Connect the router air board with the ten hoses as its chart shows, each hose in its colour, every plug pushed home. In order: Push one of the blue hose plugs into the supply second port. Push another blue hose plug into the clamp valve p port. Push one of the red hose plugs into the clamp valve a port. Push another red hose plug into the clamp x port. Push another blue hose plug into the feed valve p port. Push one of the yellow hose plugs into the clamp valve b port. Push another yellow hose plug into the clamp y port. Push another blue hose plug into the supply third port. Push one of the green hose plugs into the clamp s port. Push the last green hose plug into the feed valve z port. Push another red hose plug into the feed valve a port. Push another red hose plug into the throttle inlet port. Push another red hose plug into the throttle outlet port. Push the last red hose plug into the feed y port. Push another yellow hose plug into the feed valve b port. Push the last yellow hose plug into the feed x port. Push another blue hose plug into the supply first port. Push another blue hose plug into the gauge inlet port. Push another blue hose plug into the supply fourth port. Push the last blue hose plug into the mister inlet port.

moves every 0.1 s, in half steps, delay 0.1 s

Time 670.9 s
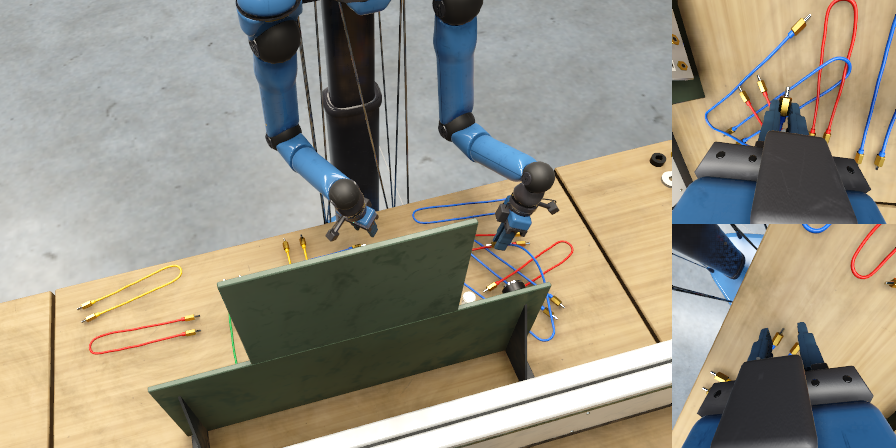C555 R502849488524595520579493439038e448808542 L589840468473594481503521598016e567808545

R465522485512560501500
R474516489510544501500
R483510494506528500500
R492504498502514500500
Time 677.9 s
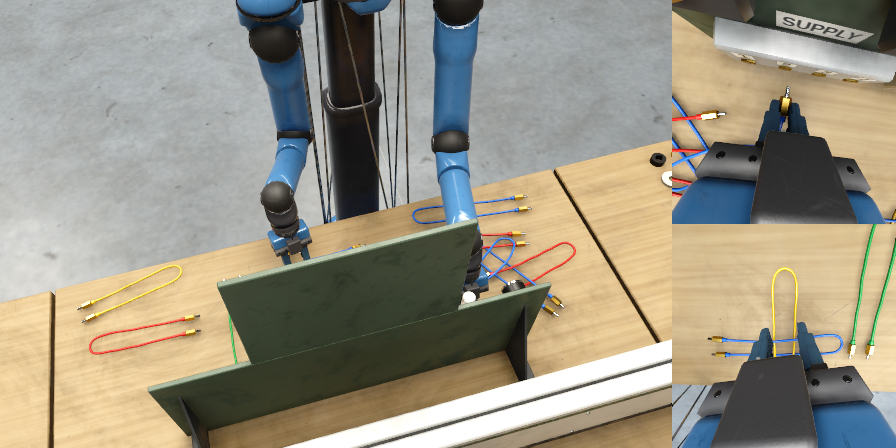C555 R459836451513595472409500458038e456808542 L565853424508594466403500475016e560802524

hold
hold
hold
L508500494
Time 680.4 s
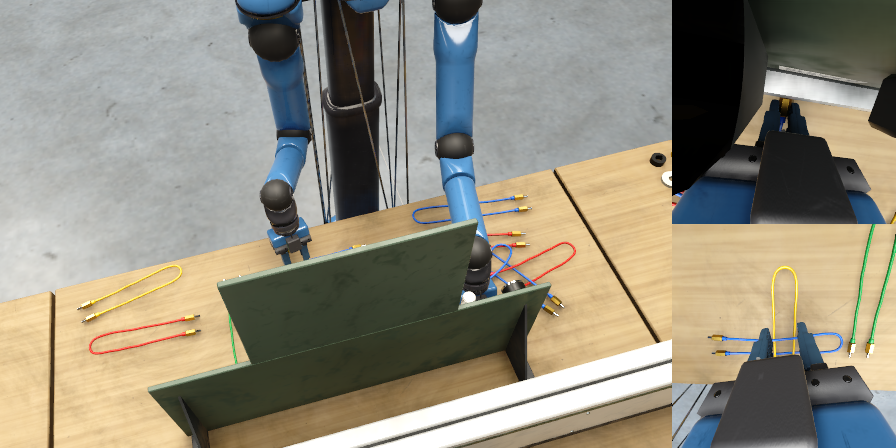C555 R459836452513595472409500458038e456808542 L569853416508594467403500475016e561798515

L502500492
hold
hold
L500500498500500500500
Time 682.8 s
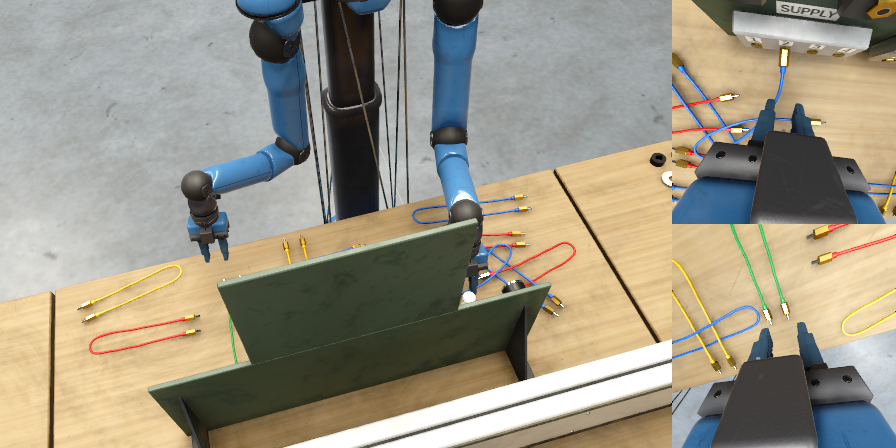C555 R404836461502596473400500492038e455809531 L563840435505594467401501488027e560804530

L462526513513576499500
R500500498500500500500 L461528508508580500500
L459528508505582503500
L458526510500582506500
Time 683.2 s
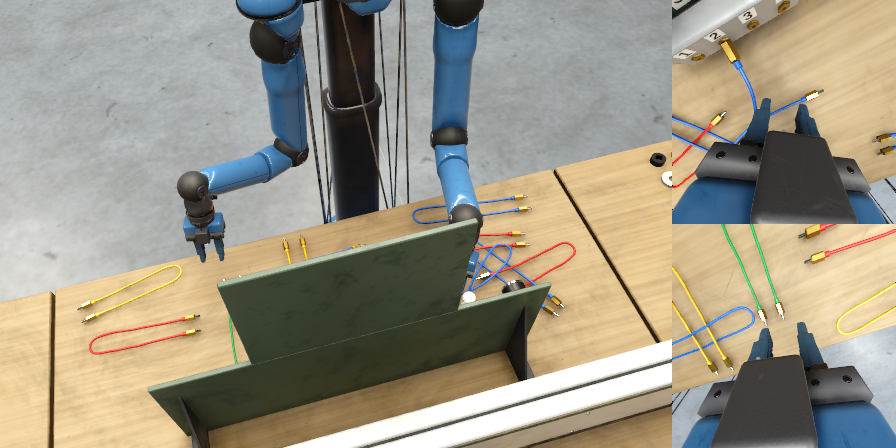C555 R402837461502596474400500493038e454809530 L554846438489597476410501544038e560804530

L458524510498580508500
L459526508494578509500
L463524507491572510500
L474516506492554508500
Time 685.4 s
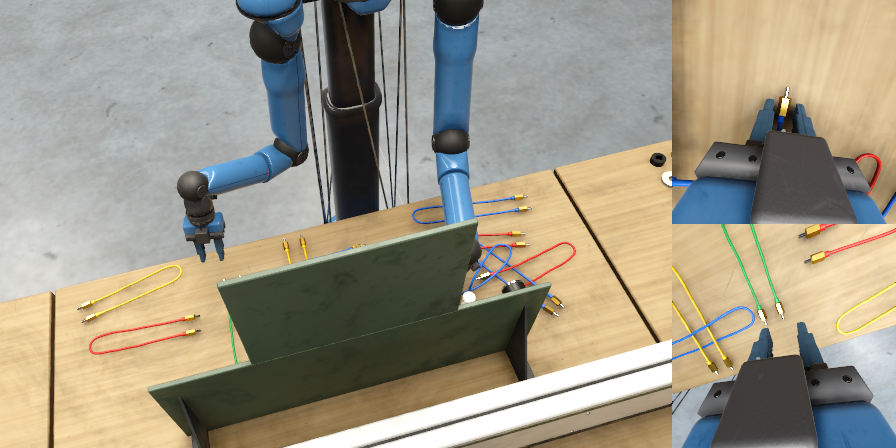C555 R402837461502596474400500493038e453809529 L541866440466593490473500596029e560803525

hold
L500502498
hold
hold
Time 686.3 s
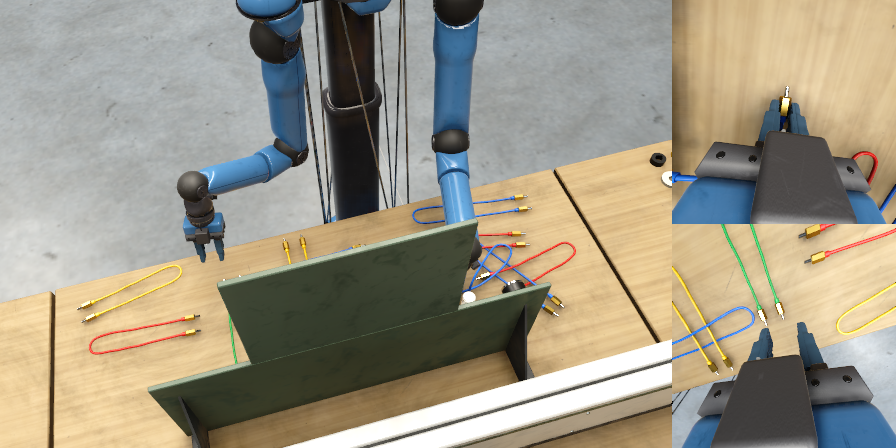C555 R402837461502596474400500493038e453809529 L541863440466593490472500596016e560803526

L472458489508454492500
L463466484509434490500
L457472483506424491500
L457474481502420492500
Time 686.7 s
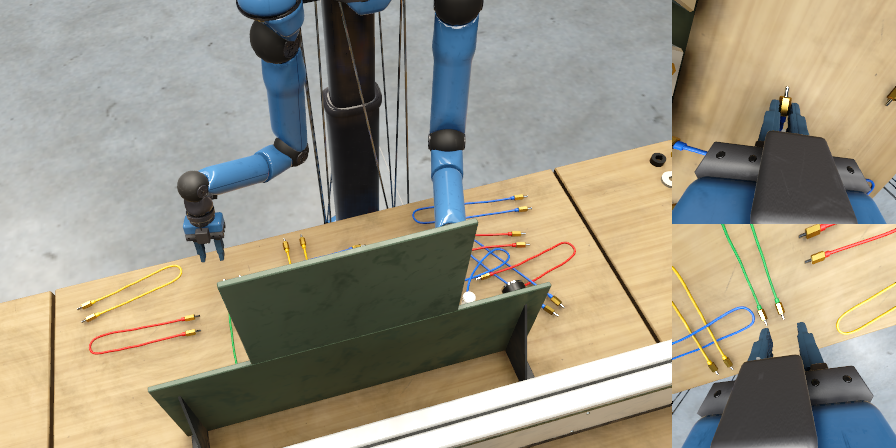C555 R402837461502596474400500493038e453809529 L536855438475596485442498581016e557803526

L457474481499418496500
L457472481497418497500
L457466481494420500500
L457464481489422501500
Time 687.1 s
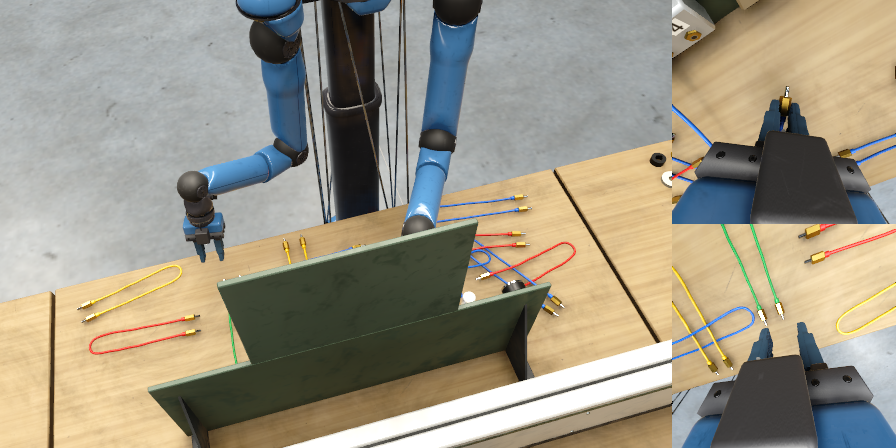C555 R402837461502596474400500493038e453809529 L526849434493596475405501532016e551802525

L465480475489432501500
L476500465489446501500
L494518449491466502500
L509530440496484501500
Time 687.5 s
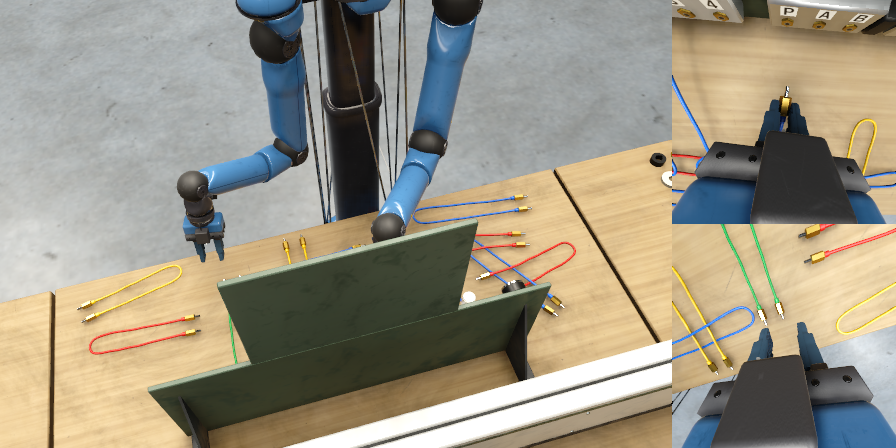C555 R402837461502596474400500493038e454809529 L519845428507594467402501482016e544799520

L515532442500496502500
L513528450500500502500
L510518468
L506508485
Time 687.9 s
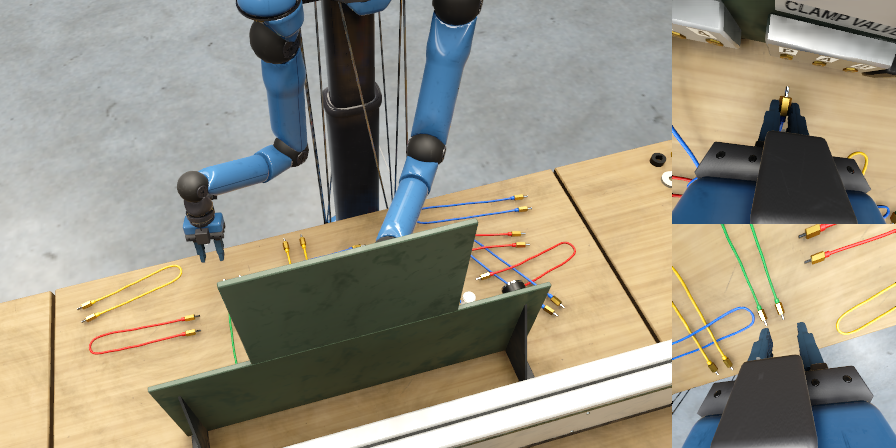C555 R402837461502596474400500493038e454809529 L521851415509594466403500475016e542793510

L501502494
L500500498
hold
hold
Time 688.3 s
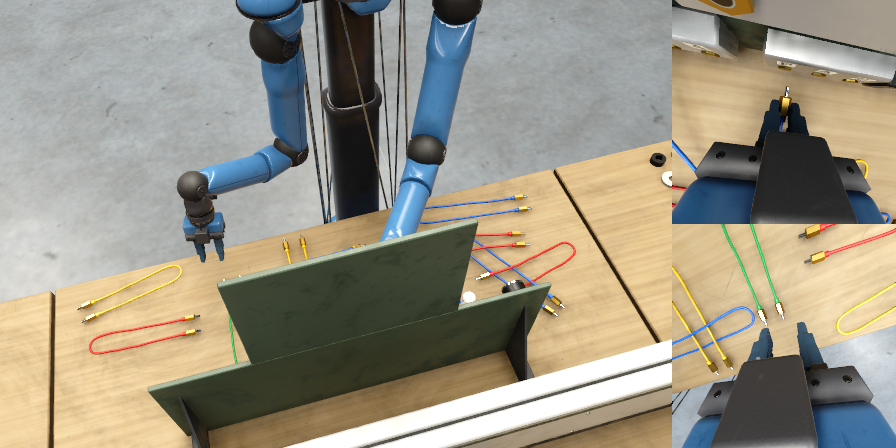C555 R402837461502596474400500493038e454809529 L521853413509593466403500475016e542792508

L508500494
L514500487
L514498485
L512498485
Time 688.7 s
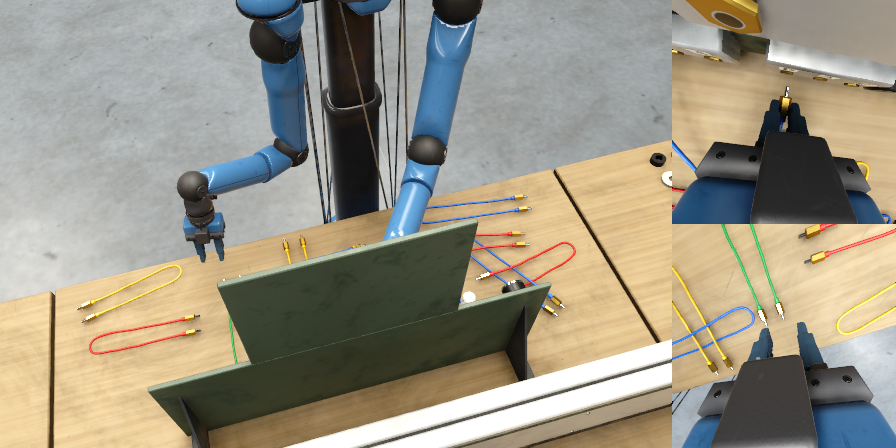C555 R402837461502596474400500493038e453809529 L523853411509593466403500475016e543791507

L508500484
L504500485
L504498483
L506498477498500500500
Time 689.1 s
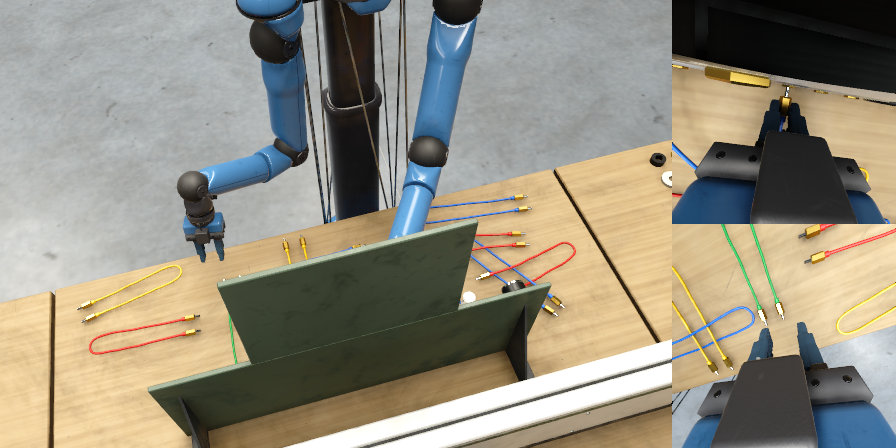C555 R402837461502596474400500493038e453809529 L525853408509594466403500475016e543789504

hold
L503498486
hold
hold
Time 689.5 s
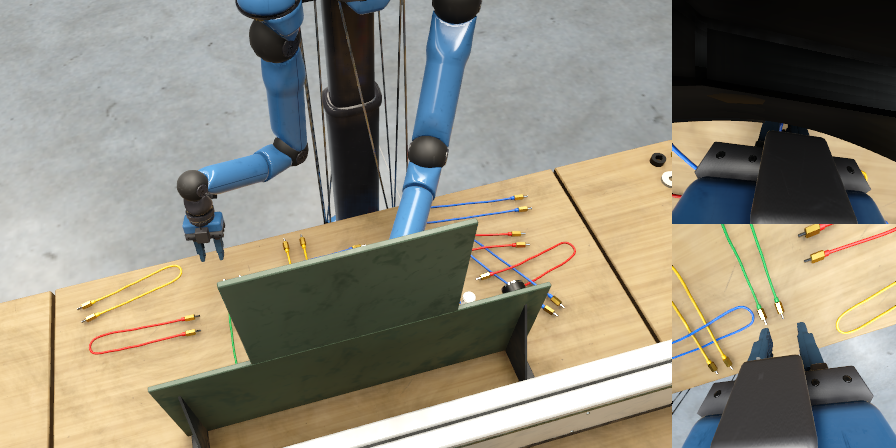C555 R402837462502596474400500493038e453809530 L525853406509594466403500475016e543787502

L504498485496500499500
L505498479494500499500
L506496475
L508496469494500500500
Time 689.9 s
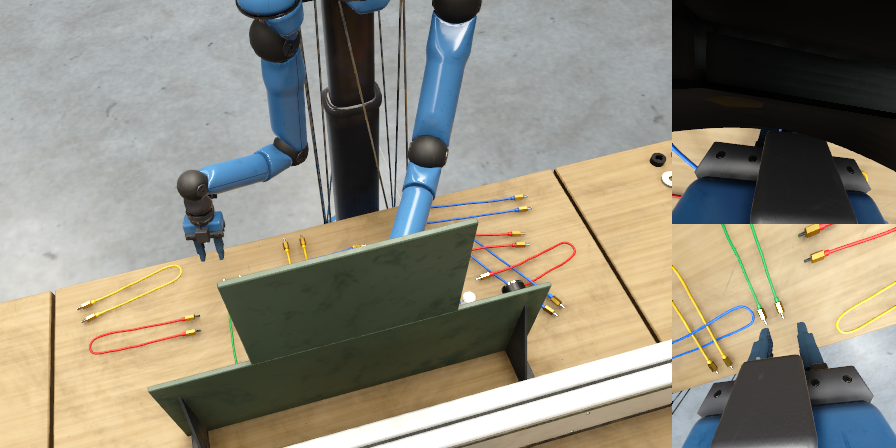C555 R402836462502596474400500493038e453809530 L525853406509594466403501475016e543787501

L508496467
L507494473
hold
L506494475
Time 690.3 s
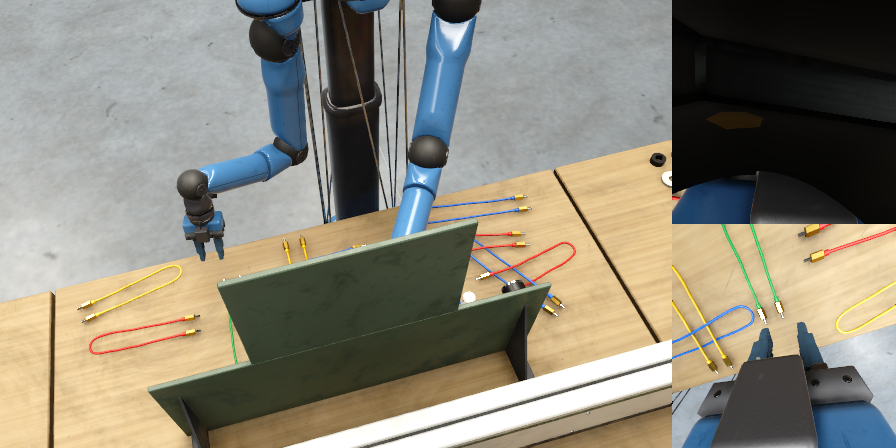C555 R402836462502596473400500493038e453809530 L526853405509594467403500475016e543785499

L504496483
L502498490496498499500
L502498492
R500500498
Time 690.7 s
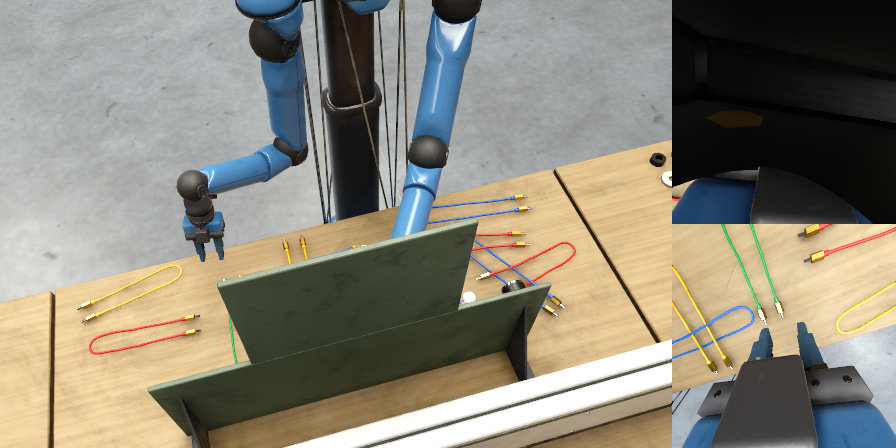C555 R402836462502596474400500493038e453809529 L526853405509594466403500475016e543786500

hold
hold
L500500498498500500500
L499500504500500502500
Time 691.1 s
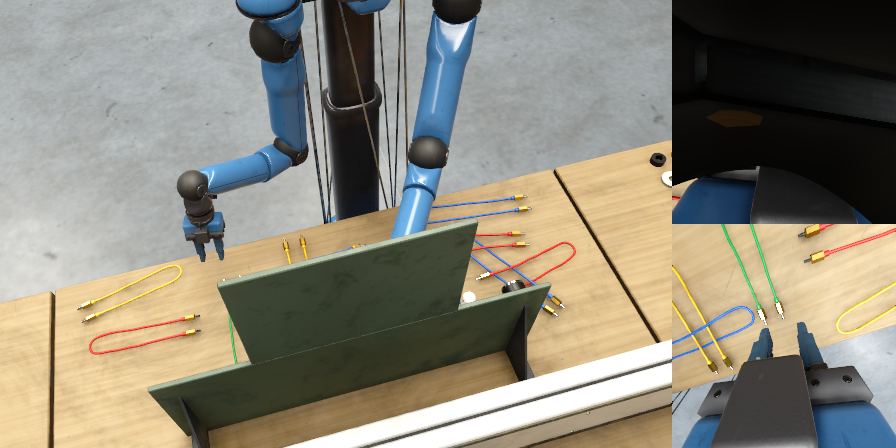C555 R402836462502596474400500493038e453809529 L526853405509594466403500475016e543786500

L499500506
hold
hold
L500500500
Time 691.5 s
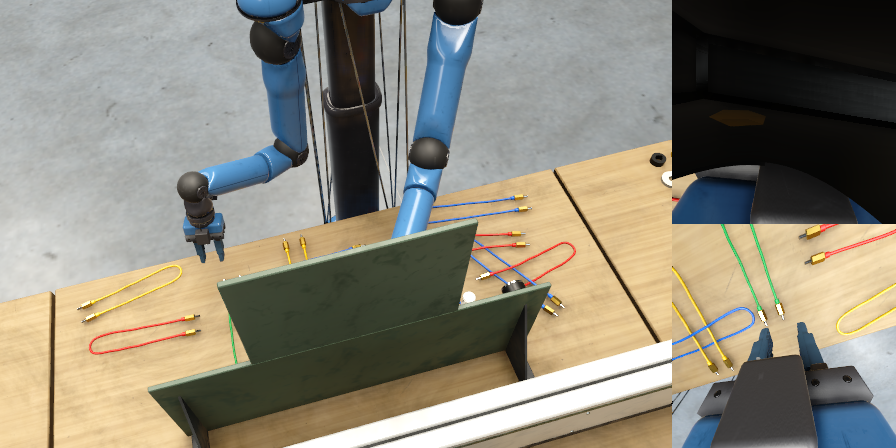C555 R402837461502597474400500493038e454809529 L526853405508594466403500475016e543787501

L501500496500500498511
hold
L501500496
hold
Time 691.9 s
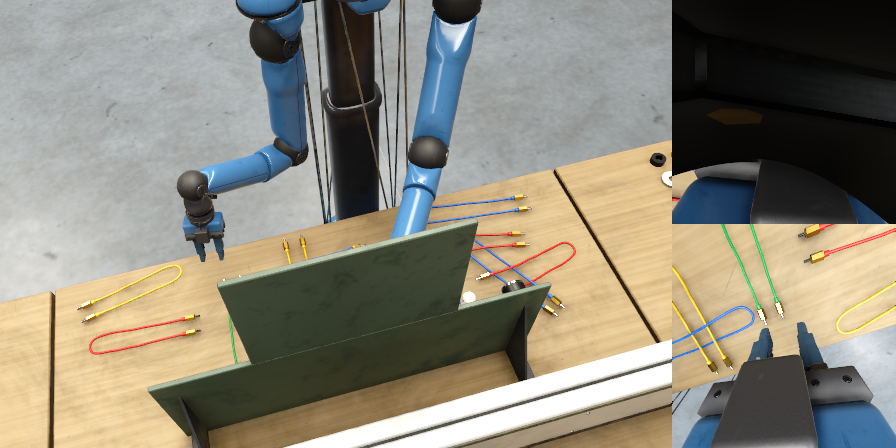C555 R402836462502596474400500493038e453809530 L526853405509594466403500475019e543786501

hold
L500492506
L498480514
L494466525
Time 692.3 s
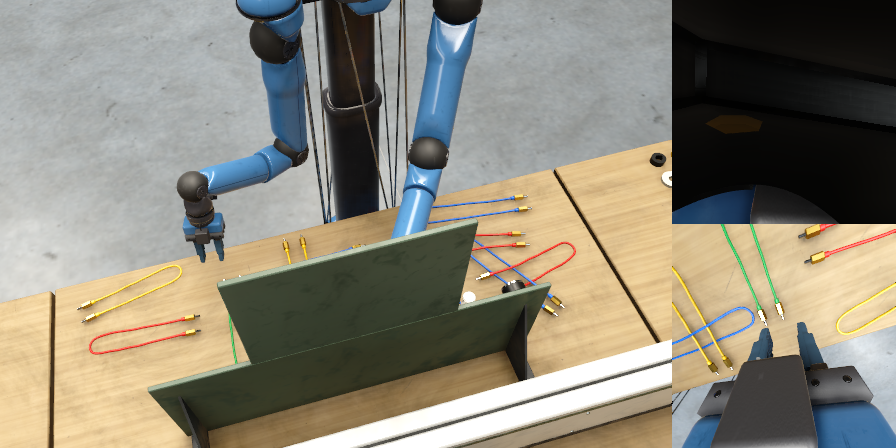C555 R402837461502597474400500493038e453809529 L526852405509594466403500475027e543786501

L491454537
L489448553
L491448568502496500511
L514458574503484503500
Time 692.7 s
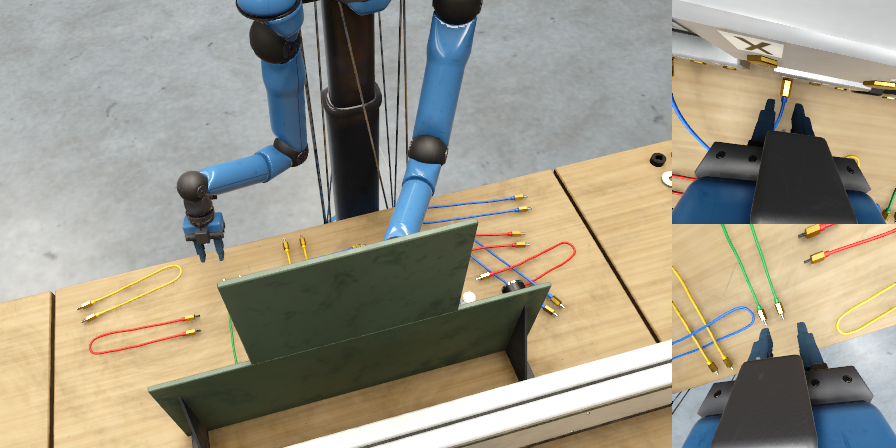C555 R402837461502596474400500493038e453809529 L524843413509593466403500475027e543792509

L541472574505474503500
L568488571507462504500
L588498568507454504500
L597504566506450501500
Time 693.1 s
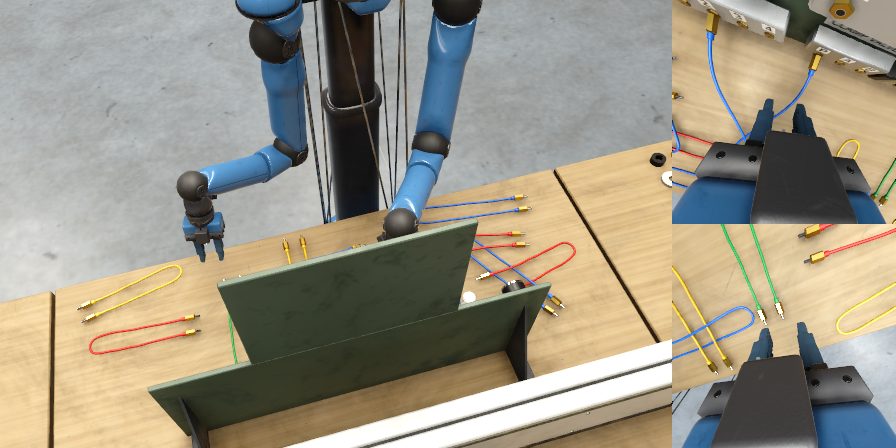C555 R402837461502596474400500493038e453809529 L532836429512595470410499457037e548800520

L597504566506450501500
L596502568506450501500
L596502568504450499500
L596502568503448497500
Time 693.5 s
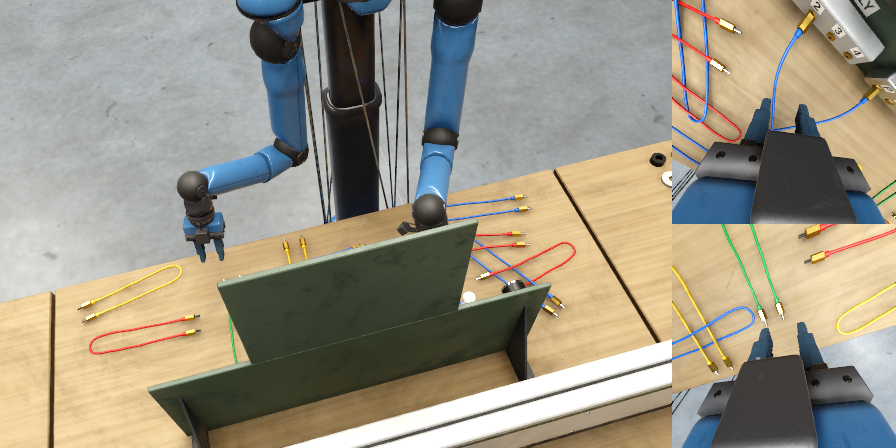C555 R402837461502596474400500493038e453809529 L552836443519596480431499427038e555804530

L594502568501448496500
L597502566501450494500
L595506566501452494500
L593518565500458494500
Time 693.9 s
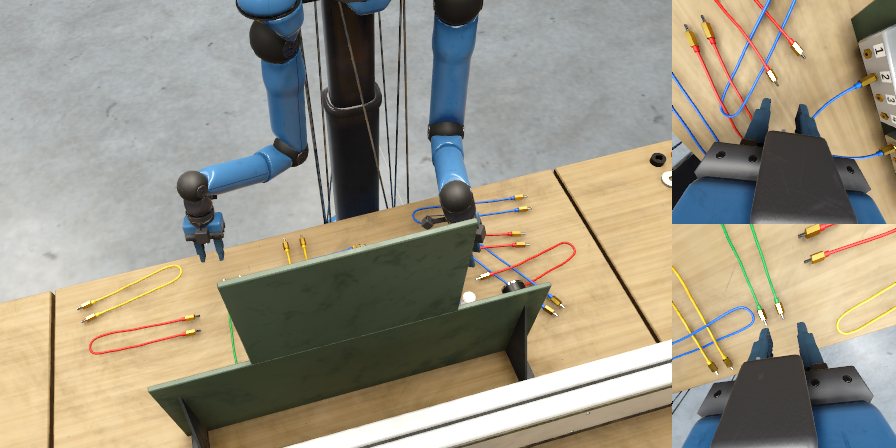C555 R402837461502596474400500493038e453809529 L573836458527596490463501407038e559807539

L589530562500466494500
L586538559500474494500
L582546558499478496500
L580550558499480496500
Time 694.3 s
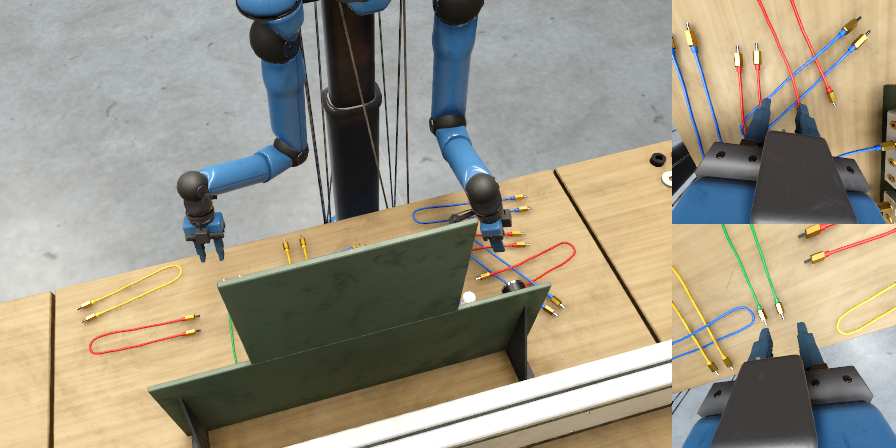C555 R402837461502596474400500493038e453809529 L592842472533595497488501401038e561808549

L573548552499482496500
L555536537499488496500
L533522523499492496500
L518510511
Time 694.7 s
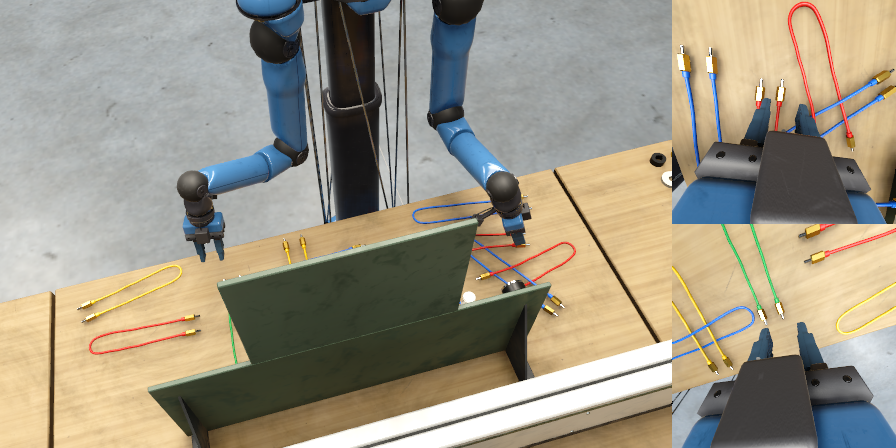C555 R402836461502596474400500493038e453809529 L607852482535594501501500400038e560809556

L507506504
L501502502
hold
hold
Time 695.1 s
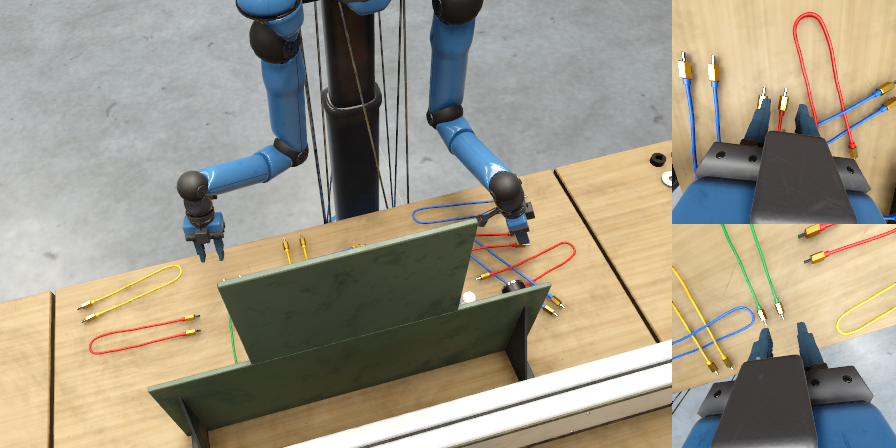C555 R402837461502596474400500493038e453809529 L610853484536593501503500400038e560809557

hold
L500510500500500500491
L499522498
L497534497
L499542498
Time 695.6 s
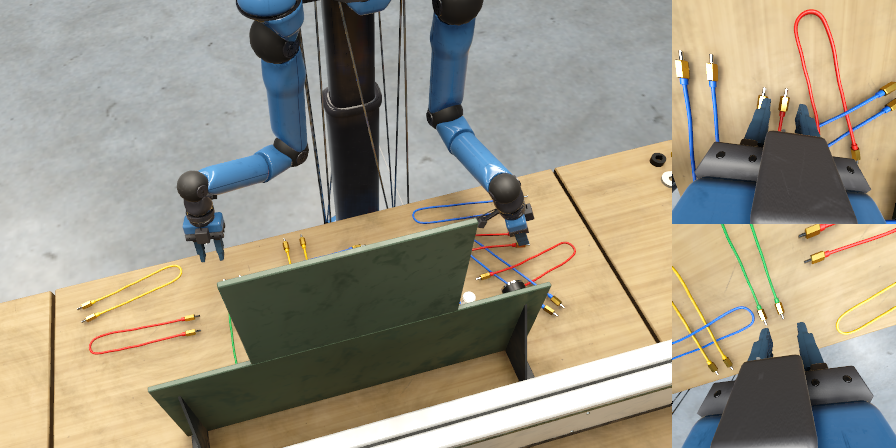C555 R402837461502596474400500493038e453809529 L610856484536593501503500400038e560809557

L499540498
L498534500
L500522500
L500512500
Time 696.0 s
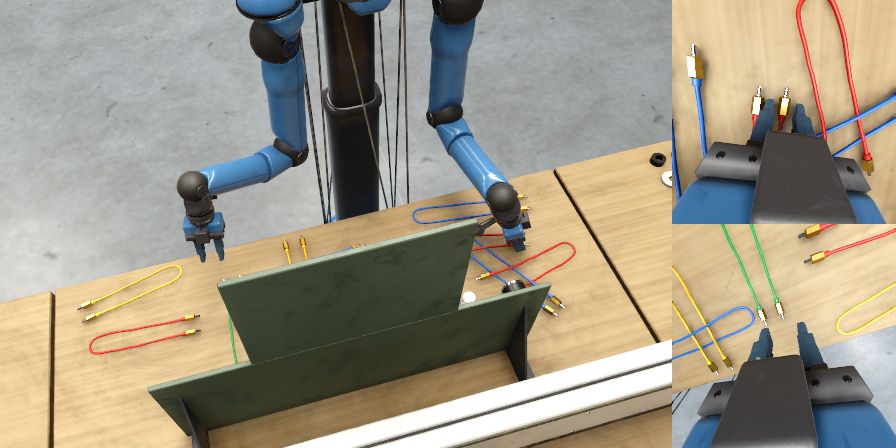C555 R402837461502596474400500493038e453809529 L609864483536593501503500400029e560809557

L500504500
L500502500500500500471
hold
hold
